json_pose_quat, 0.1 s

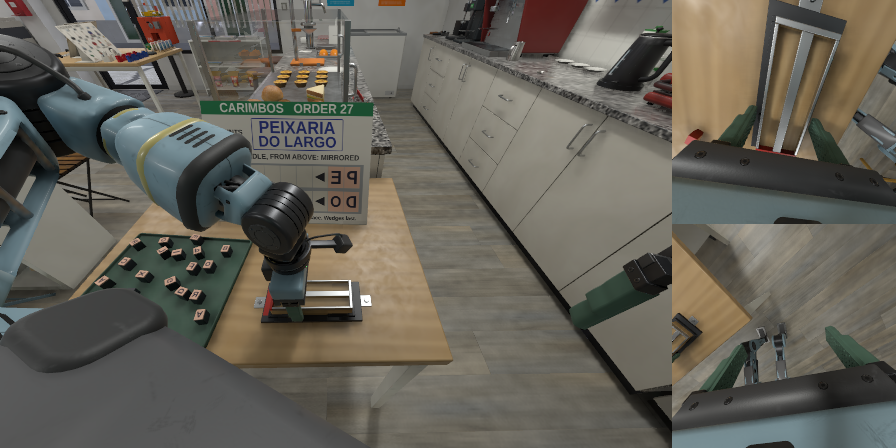R 400 -219 215, 0 0 -100, 0 -100 0, 110. L 373 183 34, 1 0 -100, -91 -41 -1, 73. Base. Camera 211 33 440, 64 29 -71, 41 -91 0
{"right": {"position": [0.400, -0.219, 0.215], "rotation": [0.000, -1.000, 0.000, 0.000], "gripper": 0.110}, "left": {"position": [0.373, 0.183, 0.034], "rotation": [0.002, -0.841, 0.541, -0.004], "gripper": 0.073}, "base": [0.000, 0.000, 0.000]}

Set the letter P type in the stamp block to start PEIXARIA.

{"left": {"position": [0.373, 0.183, 0.061]}}
